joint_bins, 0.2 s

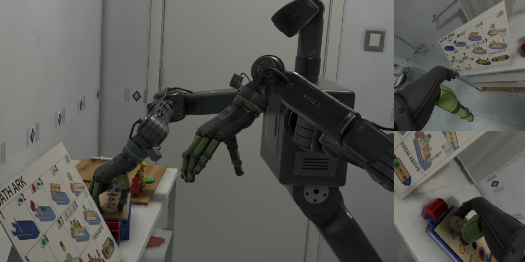R joints 82 9 -91 92 45 -80 72, 511 64 73, 2 -9 -100, 97 23 0, 36, tips 15 18 124, 24 68 125, 6 69 125, -10 43 56, -22 42 51. L joints 97 104 -60 138 86 -94 52, 297 402 267, -1 0 -100, -94 -35 0, 96, tips 15 12 123, 21 -106 124, 4 -106 125, -13 -107 122, -28 -104 102. Torso joints 412. Base. Camera 456 1646 613, -10 -97 -21, -99 8 6

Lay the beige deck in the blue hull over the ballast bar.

127 128 127 128 127 129 128 57 128 128 128 128 128 128 128 128 128 128 128 128 128 128 128 128 128 128 128 128 128 128 255 128 128 128 128 128 128 128 128 128 128 128 128 128 128 128 128 128 128 128
